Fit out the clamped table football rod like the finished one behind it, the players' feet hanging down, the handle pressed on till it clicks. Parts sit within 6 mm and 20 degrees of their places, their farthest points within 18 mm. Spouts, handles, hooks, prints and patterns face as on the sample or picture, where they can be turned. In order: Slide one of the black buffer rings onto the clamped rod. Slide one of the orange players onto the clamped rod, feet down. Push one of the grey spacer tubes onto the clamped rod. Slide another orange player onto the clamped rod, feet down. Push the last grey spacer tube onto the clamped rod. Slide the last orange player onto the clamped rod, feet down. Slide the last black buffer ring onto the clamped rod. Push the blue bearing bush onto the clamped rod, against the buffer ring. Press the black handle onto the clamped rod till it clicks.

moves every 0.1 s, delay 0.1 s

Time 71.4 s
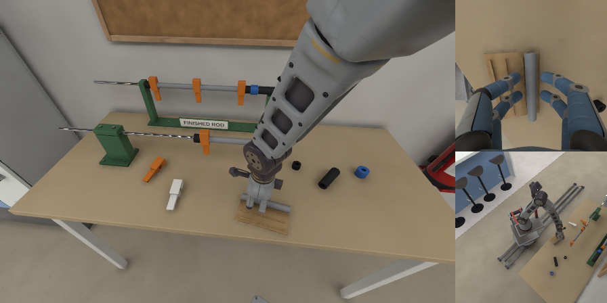C544 R524631333506598517531482593032t519476646i518524646m482523647r482476647e533486280 E530544

R500509502
R501506501
hold
hold
Rt500501500i500498500m500498500r500501500
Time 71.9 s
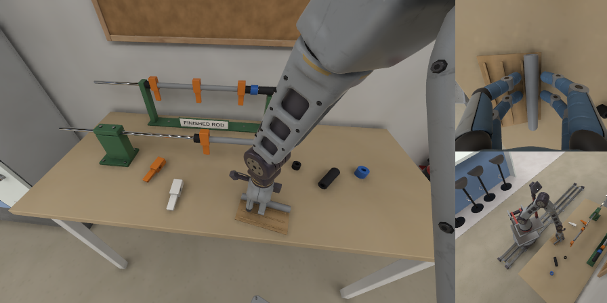C544 R524635333505598517531482593031t519477646i518524646m482523647r482477646e532488283 E530544

Rt500504500i500495500m500495500r500504500
hold
Ri500495500m500495500r500504501
Rt500503501i500496500m500496500r500503501
Rt500503501i500499500m500499500r500503501
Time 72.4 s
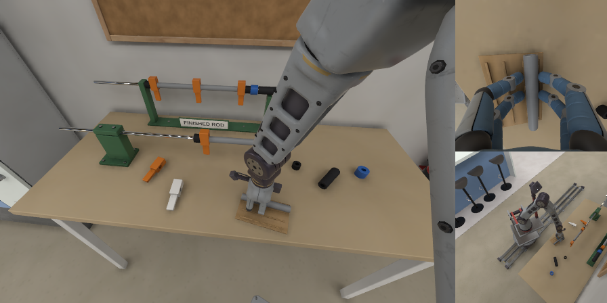C544 R524635333505598517531482593023t519481646i518519647m482520647r482481646e532488283 E530544

Rt500507498i500487496m500486495r500511496
Rt500515493i500475488m500474488r500523489
Rt500520490i500468483m500467483r500529484
R502495501t500518491i500472485m500471485r500526486
R504489502501499499500t500520490i500471485m500470484r500528485
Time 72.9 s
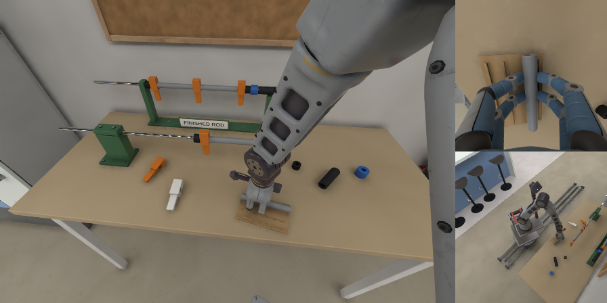C544 R524635334505598518531482593016t519484646i518515645m482516646r482485645e532488283 E530544

R513482509503498499500i500470484m500469483r500530484
R523480517504497499500t500521489
R534478526506495499500
R538476532507494498500
R540474535508493498500
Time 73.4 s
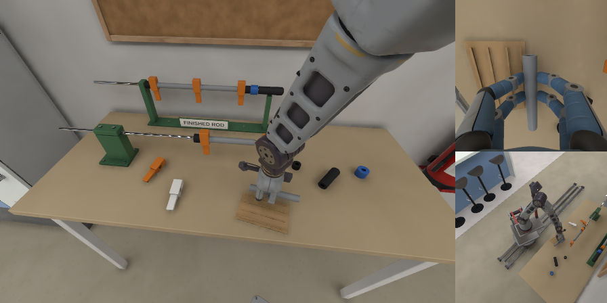C544 R530629338506597522528478593016t519484645i518515645m482516646r482484645e538485279 E530544

R540473536509493498500
R539471537509493498500
R535471538508493498500
R528472535507494498500
R520477530505495498500
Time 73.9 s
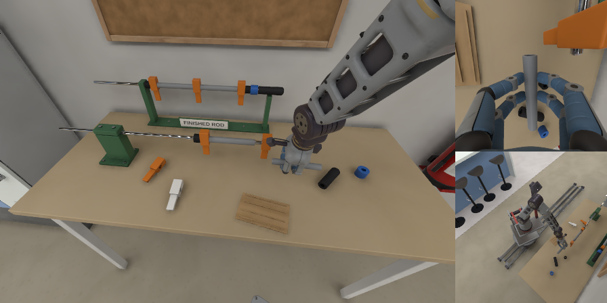C544 R551614359505593537515463592016t519484645i518515645m482516646r482484645e549482276 E530544

R509482521503497499500
R501489514502498499500
R497494507
R498499503501500500500
hold
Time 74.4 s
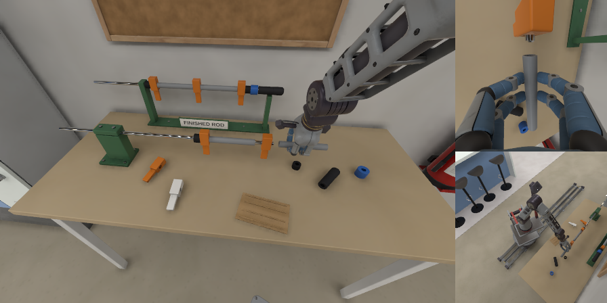C544 R556606369504591542509458590016t519484645i518515645m482516646r482484645e551482275 E530544

hold
hold
R499500500
R497500500500500499500
R495500500500501499500
R495501500
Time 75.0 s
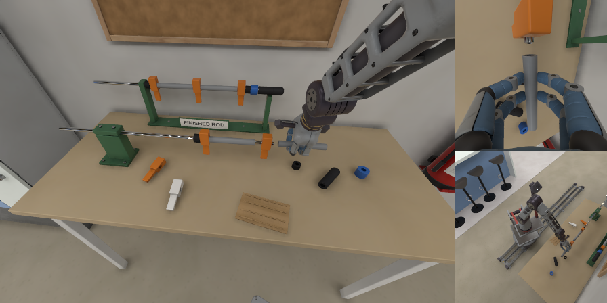C544 R555606369504590543510457590016t519484645i518515645m482516646r482484645e551482275 E530544

R495501500
R494500501
R493499501
R494500501
R495500500
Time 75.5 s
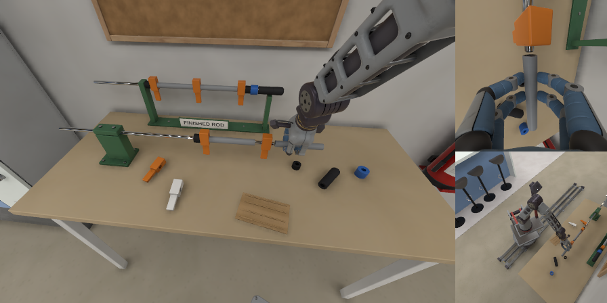C544 R552606369505590543510457590016t519484645i518515645m482516646r482484645e549482276 E530544

R494500501
R494500501
R494500501
R495500500
hold
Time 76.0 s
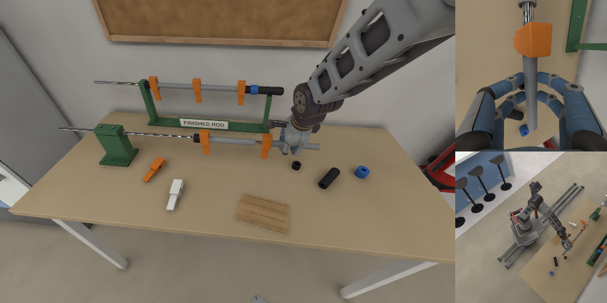C544 R550606369505590543510457590016t519484645i518515645m482516646r482484645e548482276 E530544

R499500500
hold
hold
R492500501t500531481i500457471m500456470r500543470
R483500502t500536475i500451461m500450460r500549460
R471500503t500537474i500450460m500450459r500549459
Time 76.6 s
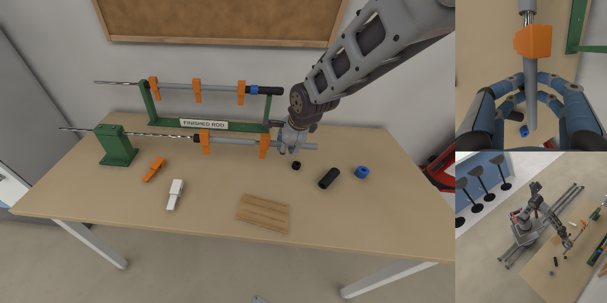C544 R547606370505590543510457590015t519485645i518515645m482515645r482485645e547482276 E530544

R464500504
R459500505t500536475m500449459
R457499505
R456499505
R456500505
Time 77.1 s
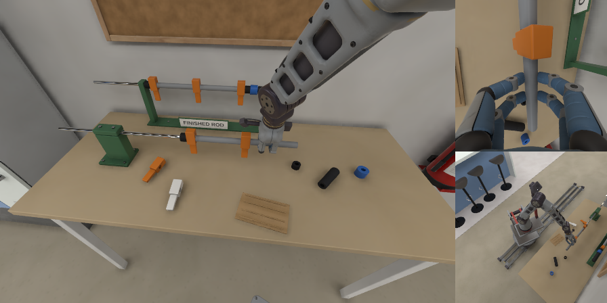C544 R530606371506590542510457590014t519485644i518516645m482516645r482485644e540484277 E530544

R456500505
R456500505
R456500505
R456500505
R456499505
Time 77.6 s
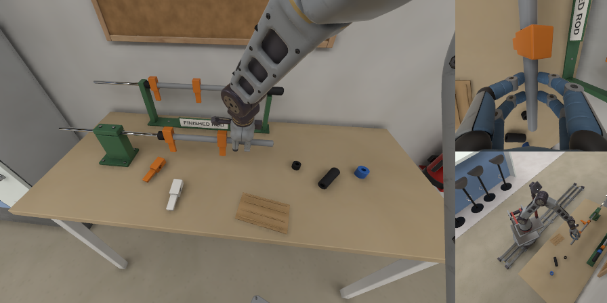C544 R510606374506590542510457590014t519485644i518516645m482516645r482485644e530487280 E530544

R456499505
R456499505
R456500505
R458500504
R461500504
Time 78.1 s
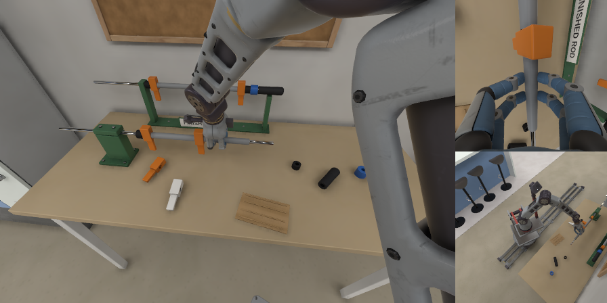C544 R490606376506590542510457590014t519485644i518516645m482516645r482485644e521491282 E530544

R467499504
R473499503
R480500502
R484500501
R490500501
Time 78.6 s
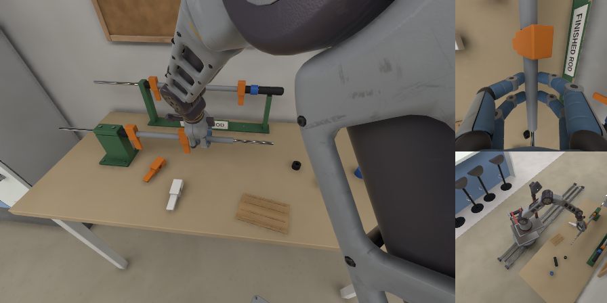C544 R477606377506590542510457590014t519485644i518516645m482516645r482485644e514495284 E530544

hold
hold
R500500500500500500500
hold
hold
hold
R500500500
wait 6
Ri500450459m500449458r500548461
Rt500530482i500456470m500456469r500542471
Rt500512495i500480492m500480492r500519492
Rt500499500i500499500m500500501r500501500
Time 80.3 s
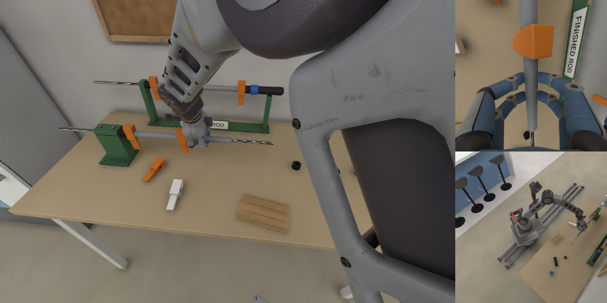C544 R476606377506590542510457590015t519485644i518516645m482516645r482485645e513495284 E530544

Ri500501500r500500499
Rm500500499r500500499
Rt500500499m500500499
Rt500498500i500501500m500501499r500499500
Rm500501499r500499500
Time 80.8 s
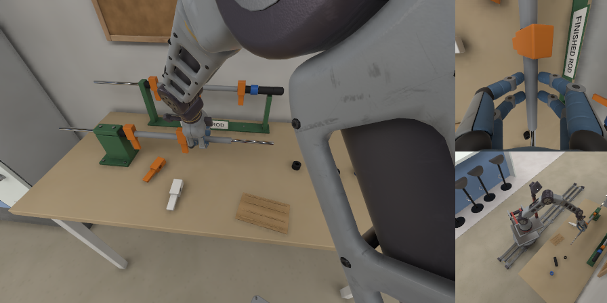C544 R476606377506590542510457590020t519482645i518518646m482518646r482483645e513495284 E530544

Rm500501499r500499500
R498496498
R496490496500499500500t500501500m500501500
R495479493500498500500t500495501i500506500m500506501r500494501
R494470492499495498500t500491501i500510500m500510501r500490501
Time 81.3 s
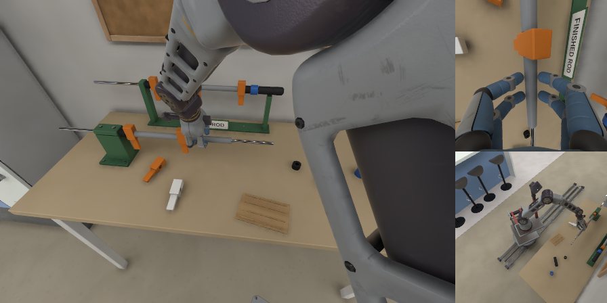C544 R476604376505590542510457590022t519481645i518519646m482520645r482481645e513495283 E530544

R488465496498490496500t500490501r500490501
R481468504497485493500i500506501r500493501
R475476507496482492500i500503501
R471485504496481491500
R468494500496481492500i500501500
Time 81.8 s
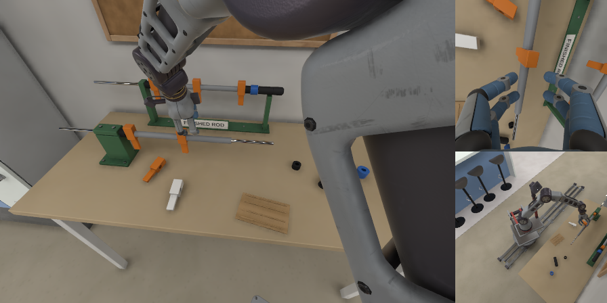C544 R467589376505592539486462591042t519471646i518529647m482529646r482471646e512492279 E530544

R468500496497481492500
R469507494496482492500t500499501
R469510491496482491500
R469515490496481491500
R470517488497481492500
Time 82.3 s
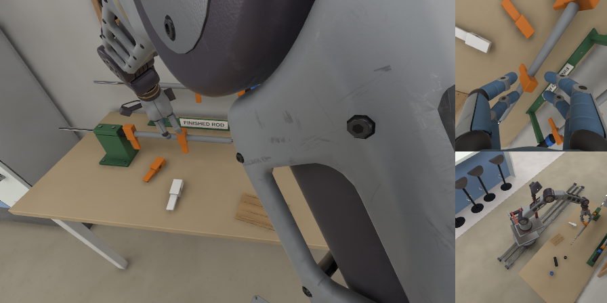C544 R452591373507593535452472583044t519470647i518530647m482529646r482471646e503499282 E530544

R471521487497481492500
R472522486496481492500
R471526484496481491500
R472528484496482492500
R471534483497482492500
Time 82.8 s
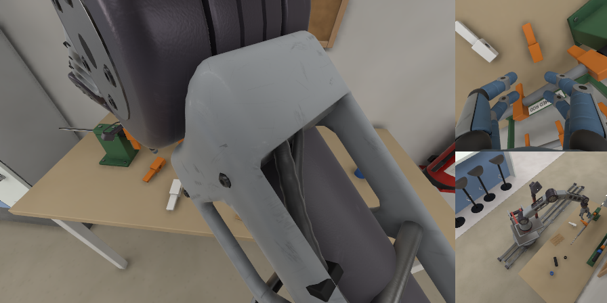C544 R437602366510594532424486564044t519470647i518530647m482529646r482471646e493507283 E530544

R473538484497482492500
R477539487497484493500
R484536491497488495500
R491527496498492497500
R496518499
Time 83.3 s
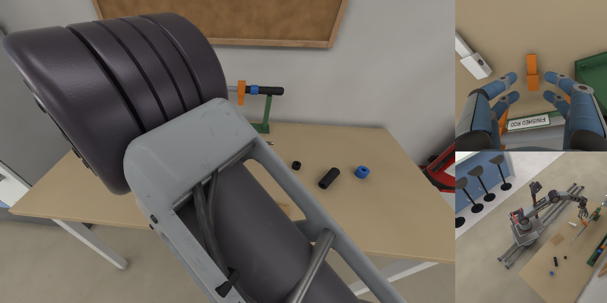C544 R427619360513595530410498544044t519470647i518530647m482529646r482471646e482519283 E530544

R499508502500498499500
R501504501
hold
hold
hold
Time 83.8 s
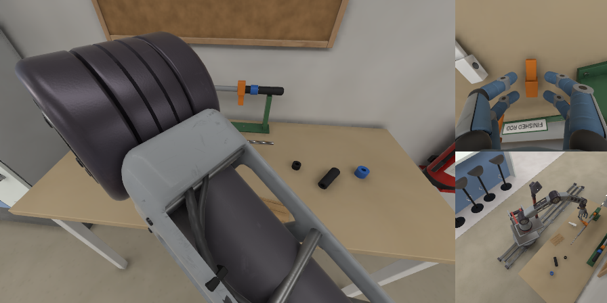C544 R426624360513595530408500540044t519470647i518530647m482529646r482471646e480522284 E530544

R501510504
R503519507
R504524508
R503519507500500501500
R502515506
R502511504
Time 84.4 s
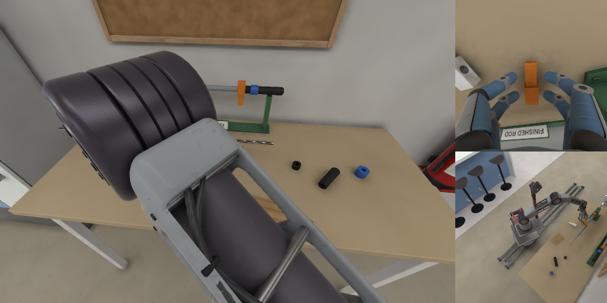C544 R427630362513595530408500540044t519470647i518530647m482529646r482471646e480527287 E530544

R501508503
R501506502
R500503502
hold
hold
